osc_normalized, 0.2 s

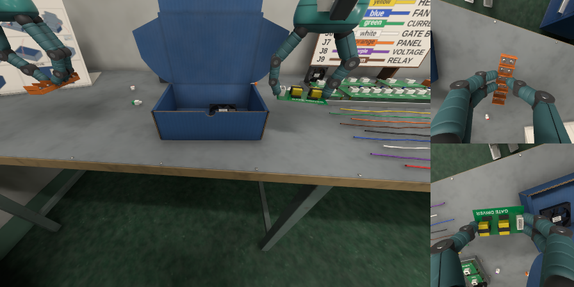R 476 -167 916, -2 -1 -100, 29 96 -1, 73, tips 0 -49 146, 12 41 146, -12 41 147. L 502 340 929, 0 1 -100, -15 99 1, 12, tips 0 15 144, 12 -15 146, -12 -15 146. Base. Head 0 42. Camera 191 0 1023, 74 0 -67, 0 -100 0

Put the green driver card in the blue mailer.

[0.029, 0.294, -0.011, -0.004, 0.002, 0.131, 0.08, 0.000, 0.000, 0.000, 0.000, 0.000, 0.000, 0.000, 0.000, 0.000, 0.000, 0.000, 0.000, 0.000, 0.000, 0.000, 1.00, 0.000, 0.000, 0.000, 0.000, 0.000, 0.000, 0.000, 0.000, 0.000, 0.000, 0.000, 0.000, 0.000, 0.000]
